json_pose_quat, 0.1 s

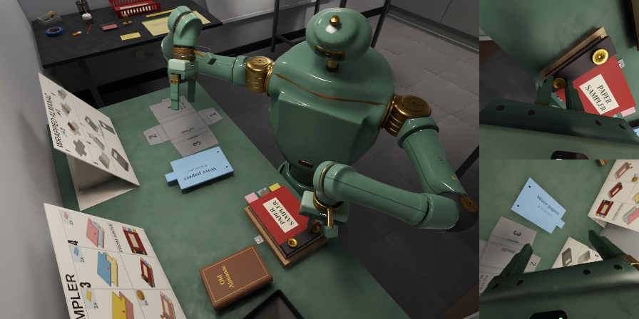R 395 -352 265, 41 11 -91, 87 25 42, 110. L 486 128 76, 0 0 -100, 17 -99 0, 24. Base. Camera 926 138 773, -59 -33 -74, -49 87 0
{"right": {"position": [0.395, -0.352, 0.265], "rotation": [0.131, 0.589, 0.779, 0.172], "gripper": 0.110}, "left": {"position": [0.486, 0.128, 0.076], "rotation": [0.002, 0.996, 0.085, -0.002], "gripper": 0.024}, "base": [0.000, 0.000, 0.000]}

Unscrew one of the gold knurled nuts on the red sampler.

{"right": {"position": [0.395, -0.352, 0.266]}, "left": {"position": [0.485, 0.128, 0.077], "rotation": [-0.003, 0.945, 0.326, -0.002], "gripper": 0.000}}
